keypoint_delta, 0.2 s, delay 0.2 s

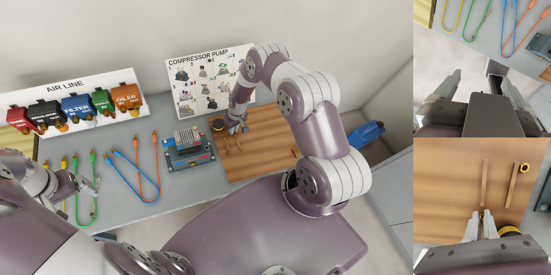R 124 882 523, 1 100 -1, -85 0 -52, 12. L -338 584 133, 0 100 0, 85 0 52, 94. Base. Camera 906, 0 88 48, 100 0 0

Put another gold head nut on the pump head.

R499473499489501494511501507 L500500500 B500500500
